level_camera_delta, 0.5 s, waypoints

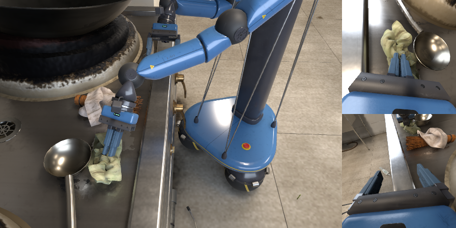R -36 541 843, -11 50 -86, -99 0 12, 94. L -177 597 438, -29 68 -67, -95 -9 31, 8. Camera 1379, 0 71 70, 100 0 0

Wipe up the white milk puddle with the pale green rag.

R499500500 L500504527500500500497
